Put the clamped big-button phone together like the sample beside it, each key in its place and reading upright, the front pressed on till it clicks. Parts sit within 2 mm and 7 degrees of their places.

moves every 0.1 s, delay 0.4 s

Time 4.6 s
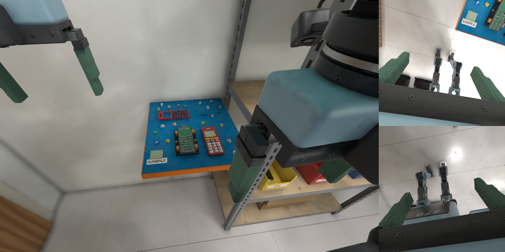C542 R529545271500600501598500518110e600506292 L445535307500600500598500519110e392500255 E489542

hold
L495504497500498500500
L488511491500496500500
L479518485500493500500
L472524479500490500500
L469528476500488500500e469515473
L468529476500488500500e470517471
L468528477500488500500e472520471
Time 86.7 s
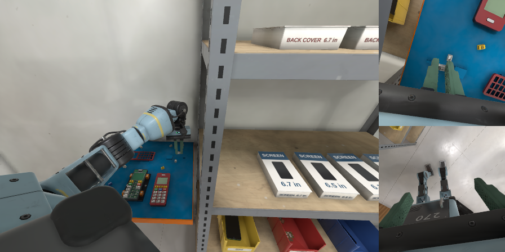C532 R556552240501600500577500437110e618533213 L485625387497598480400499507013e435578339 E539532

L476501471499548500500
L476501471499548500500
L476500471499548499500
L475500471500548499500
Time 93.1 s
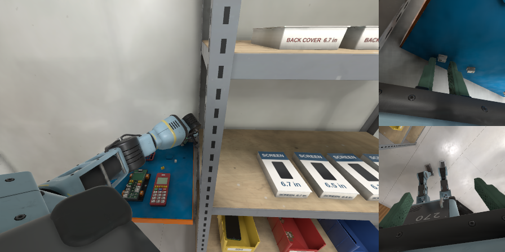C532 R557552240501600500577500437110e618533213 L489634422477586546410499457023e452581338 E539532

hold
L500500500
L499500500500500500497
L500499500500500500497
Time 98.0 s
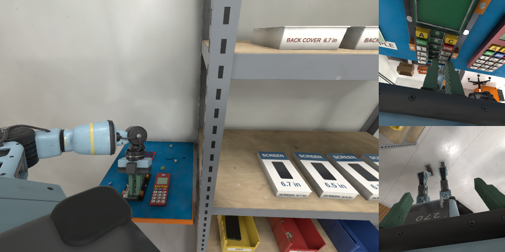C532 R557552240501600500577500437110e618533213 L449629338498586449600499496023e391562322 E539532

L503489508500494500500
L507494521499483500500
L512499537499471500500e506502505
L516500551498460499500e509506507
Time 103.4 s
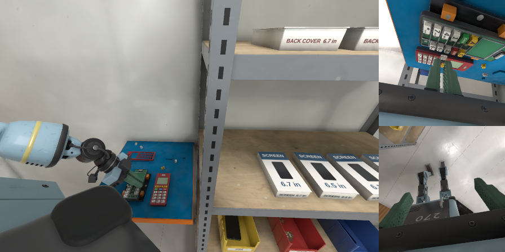C532 R557552240501600500577500437110e618533213 L452625341560580501500498600007e375533301 E539532

hold
L500504500
L500507500
L500507500
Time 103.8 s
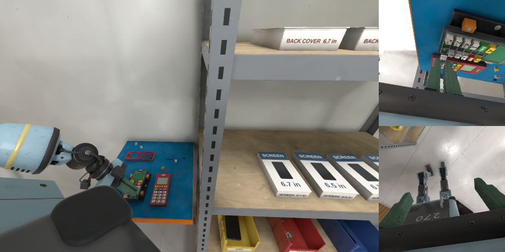C532 R557552240501600500577500437110e618533213 L451625337560580499503498600007e374532299 E539532

L500505501
hold
hold
hold
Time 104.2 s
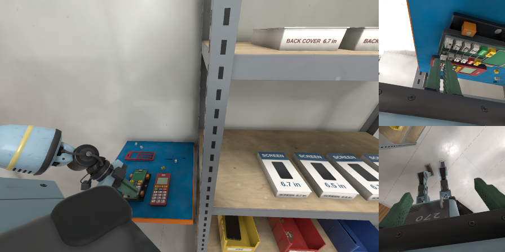C532 R557552240501600500577500437110e618533213 L451627337560580499503498600007e374533300 E539532

L500500500500500500516
hold
hold
hold
L500496500
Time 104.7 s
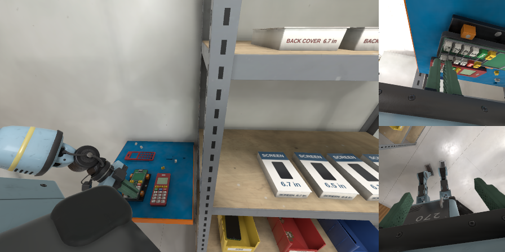C532 R557552240501600500577500437110e618533213 L451628337560580499503498600008e374533300 E539532

L500490500
L498489507500504502500
L494494519500510507500
L490499534502517512500
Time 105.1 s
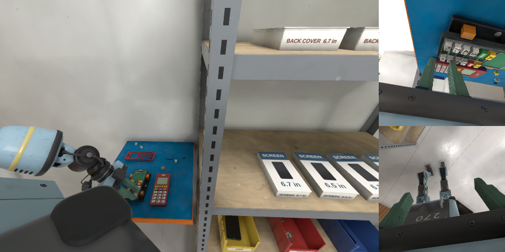C532 R557552240501600500577500437110e618533213 L451628337560580499504499600023e374533300 E539532

L486501548503523515500
L483501555505526517500
L482500556508527518500
L482500556510527517500
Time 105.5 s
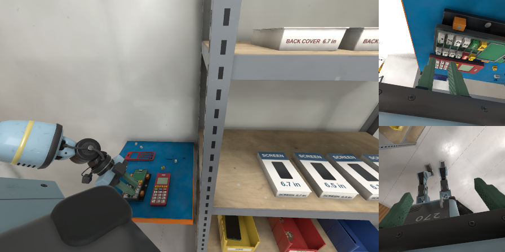C532 R557552240501600500577500437110e618533214 L449624343554584494514499599023e376534304 E539532

L482500556511527516500
L482501556513527515500
L482500557515528514500
L482500557516528513500
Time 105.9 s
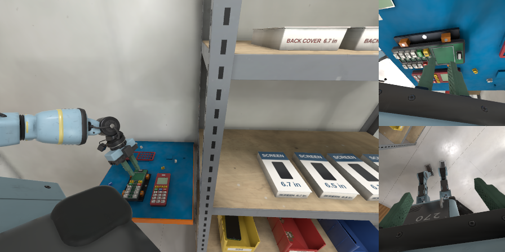C532 R557552240501600500577500437110e618533213 L442624366527595486552498586023e384551317 E539532

L483500557517528511500
L483503557518528509500
L482508558520528507500
L484514552518526505500
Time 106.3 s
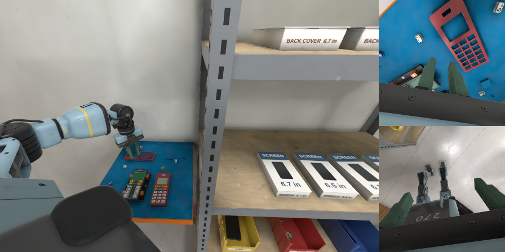C532 R557552240501600500577500437110e618533213 L434624391502600499582499557023e395563326 E539532

L488519542515521503500
L492516527511514501500
L496508512
hold
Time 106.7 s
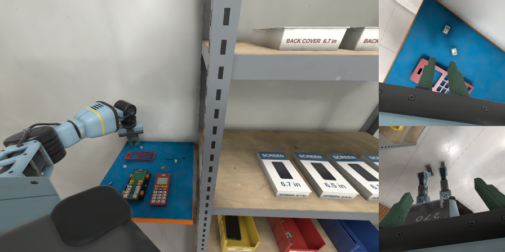C532 R557552240501600500577500437110e618533213 L426626415495597525598500520023e402568330 E539532

hold
hold
L501505501
L501510501
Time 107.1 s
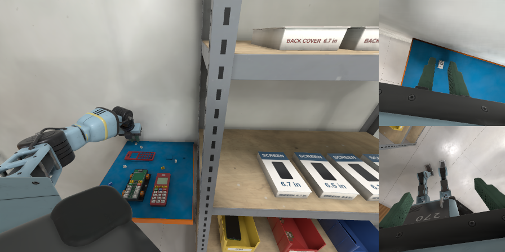C532 R557552240501600500577500437110e618533213 L423632424499593537600500504023e404570330 E539532

L501510500
L500506500
hold
hold
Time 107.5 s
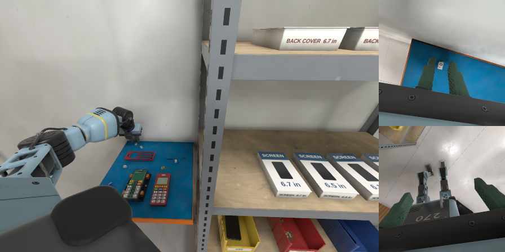C532 R557552240501600500577500437110e618533213 L424633425499593537600500503023e405571331 E539532

hold
L500500501500500500485
hold
L500500500
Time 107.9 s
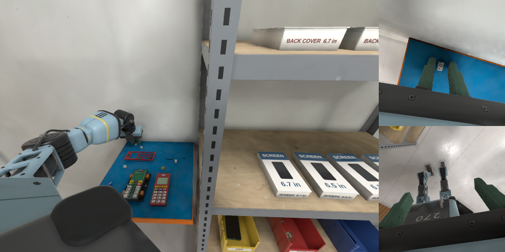C532 R557552240501600500577500437110e618533213 L424635425499593537600500503023e405572331 E539532

L500500500500500500497
hold
hold
L500495500
L500487500
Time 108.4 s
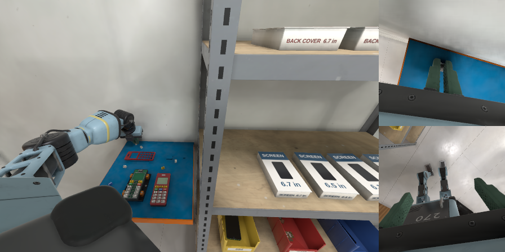C532 R557552240501600500577500437110e618533213 L424635425499593537600500503008e405572331 E539532

L501480493500497500500
L504475480500491500500
L508479466500484500500
L510490454500478500500
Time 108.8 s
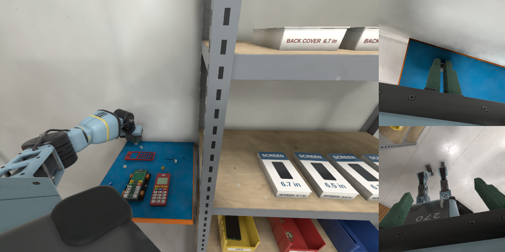C532 R557552240501600500577499437110e618533213 L424633425499593537600500503007e405571331 E539532

L512499447499474500500
L513501445499473500500
L513501444500472500500
L513501443500472500500
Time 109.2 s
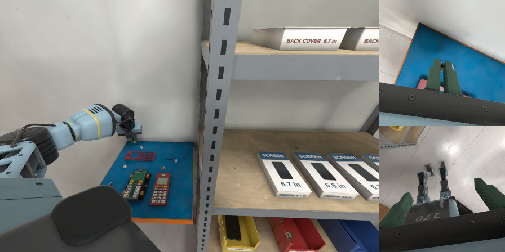C532 R557552240501600500577499437110e618533213 L427625411491593537597500525007e394563325 E539532

L513501443499472500500
L512501443499472500500
L513501443499472500500
L513501443499472500500
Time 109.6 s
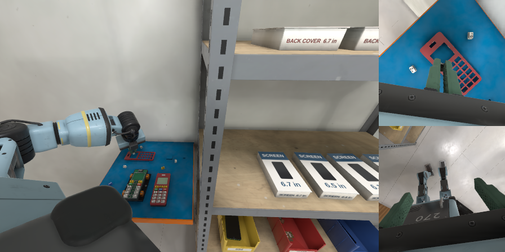C532 R557552240501600500577499437110e618533213 L432625387477592531578499562007e389558321 E539532

L513501443499472500500
L514501443499472499500
L513501448500474500500
L510500458499479500500
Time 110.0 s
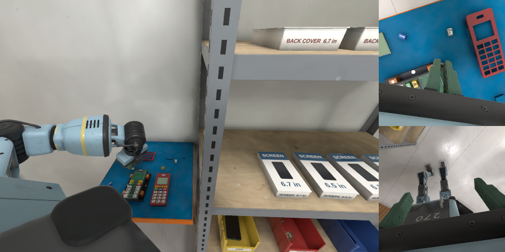C532 R557552240501600500577499437110e618533213 L438625362466592518546499589007e388557321 E539532

L507501472499486500500
L503501487499493500500e501499502
hold
hold
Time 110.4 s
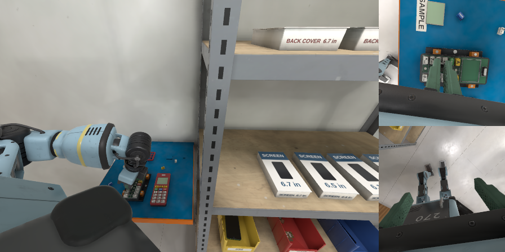C532 R557552240501600500577500437110e618533213 L443625340463593505511499599007e390560322 E539532

hold
L500505500
L501510500
L501510500
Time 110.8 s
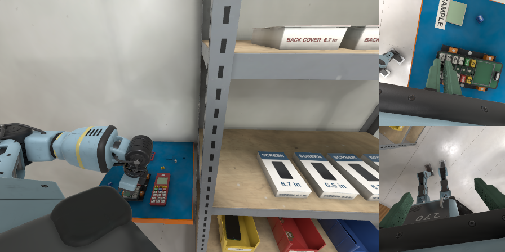C532 R557552240501600500577500437110e618533213 L443625337462593502505499600007e390560322 E539532

L500507501
hold
hold
hold
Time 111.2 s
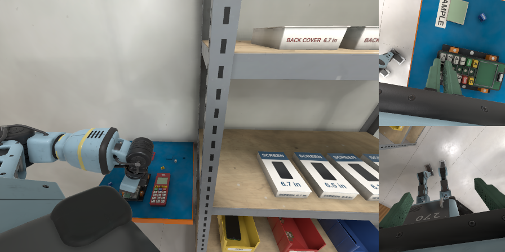C532 R557552240501600500577500437110e618533213 L444628337462593502505500600007e390561322 E539532

L500501500500500500516
hold
hold
hold
L500499500
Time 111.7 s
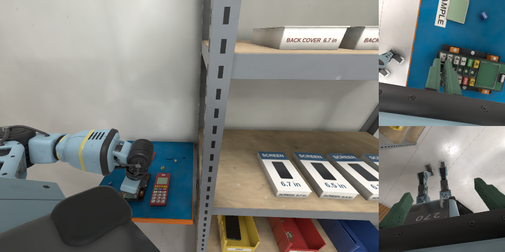C532 R557552240501600500577500437110e618533213 L444629337462593502505499600007e391561322 E539532

L500493500
L501488502
L508491511500499497500
L517497522500499495500
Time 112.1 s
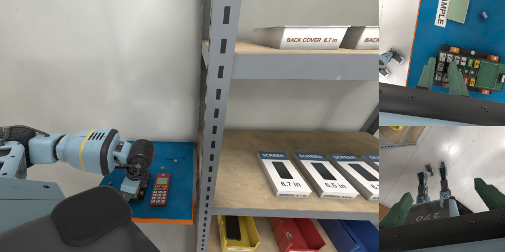C532 R557552240501600500577500437110e618533213 L444629337462593502505499600023e391561322 E539532

L526500533500498493500
L533500542500497491500
L535500546500497490500
L535500547501498490500
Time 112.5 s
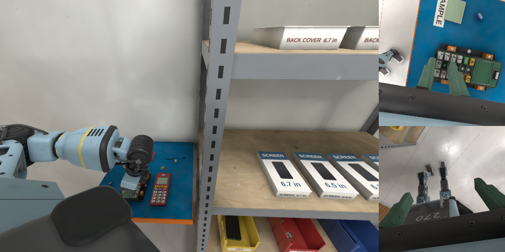C532 R557552240501600500577500437110e618533213 L446625340465594502504499600023e392562324 E539532

L535500547501498490500
L535501546501498490500
L535504546501498490500
L534507545501497491500
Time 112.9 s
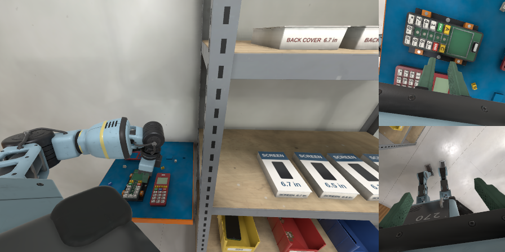C532 R557552240501600500577499437110e618533213 L460625358478597500500500600023e403570329 E539532

L529514538501498492500
L521519528502499494500
L510513515502499497500
L503504505
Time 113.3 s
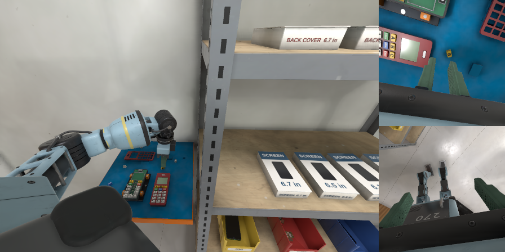C532 R557552240501600500577499437110e618533213 L475626379492600500496500600023e419577335 E539532

hold
L500501500
hold
L500506500
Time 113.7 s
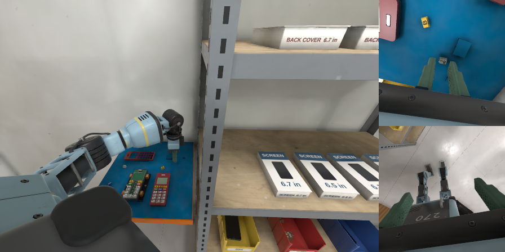C532 R556552240501600500577499437110e618533213 L483632389499600501494499600023e426579336 E539532

L500510500
L500510500
L500506500
hold
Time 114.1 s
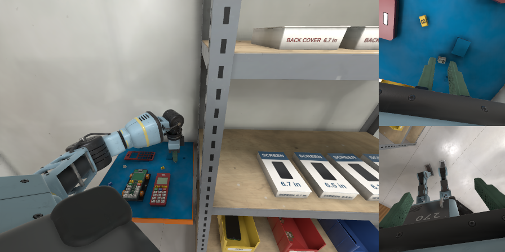C532 R556552240501600500577500437110e618533213 L483632389499600502494498600023e426579336 E539532

hold
hold
L500500500500500499487
hold
